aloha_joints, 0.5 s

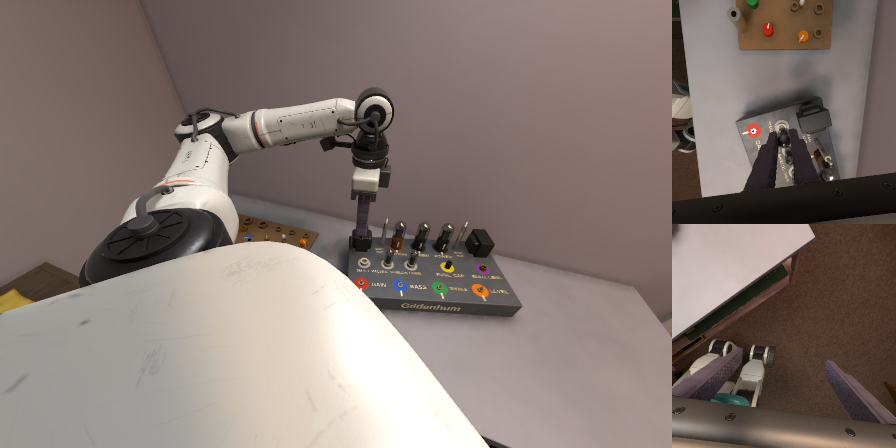R joints 110 63 -77 123 -65 110 -114, 330 -260 1092, 0 0 -100, 0 -100 0, 128. L joints 92 85 -81 116 -85 100 -7, 359 409 983, 0 1 -100, 64 77 1, 19. Torso joints 358. Base. Head 62 40. Camera 110 75 1337, 36 68 -64, 88 -47 0
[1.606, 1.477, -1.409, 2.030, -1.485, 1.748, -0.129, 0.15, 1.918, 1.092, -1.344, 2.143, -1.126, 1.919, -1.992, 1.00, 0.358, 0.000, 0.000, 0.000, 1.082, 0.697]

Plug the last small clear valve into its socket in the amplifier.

[1.483, 1.448, -1.473, 2.047, -1.579, 1.582, -0.090, 0.00, 1.917, 1.094, -1.344, 2.143, -1.126, 1.918, -1.994, 1.00, 0.358, 0.000, 0.000, 0.000, 1.081, 0.697]
